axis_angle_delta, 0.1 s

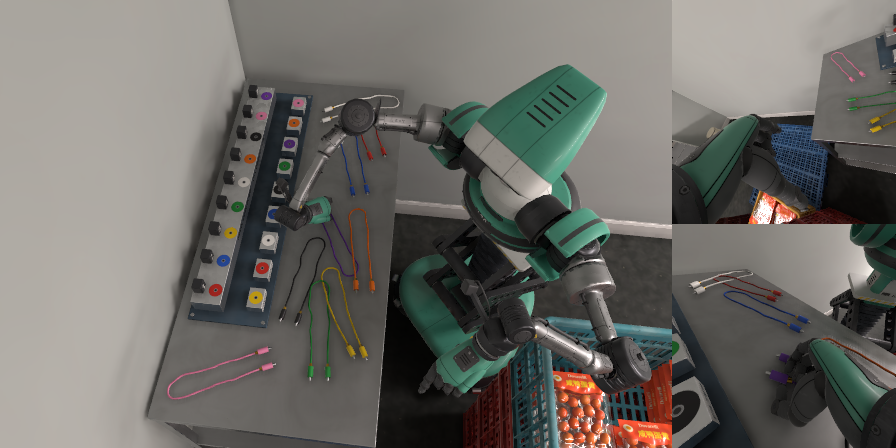R 466 -365 6, -7 -46 -88, -99 14 1, 11, tips 17 28 106, 18 65 108, 6 43 75, -10 40 66, -21 39 59. L 519 310 316, 0 0 -100, -100 0 0, 72, tips 15 12 123, 16 -105 124, 6 -43 74, -10 -40 66, -22 -39 60. Base. Camera 846 467 1412, -25 -45 -86, -86 51 -2

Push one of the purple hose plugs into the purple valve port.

right position: 0.0 0.0 -0.6; rotation: 0.47 -0.79 0.40 0.1; gripper: 1.1; thumb: 0.0 0.0 0.0; index: 0.0 0.1 0.0; middle: 0.0 0.0 0.0; ring: 0.0 0.0 0.0; little: 0.0 0.0 0.0
left position: 0.0 0.0 0.0; gripper: 7.2; thumb: 0.0 0.0 0.0; index: 0.0 0.0 0.0; middle: 0.0 0.0 0.0; ring: 0.0 0.0 0.1; little: 0.0 0.0 0.0
base: 0.0 0.0 0.0
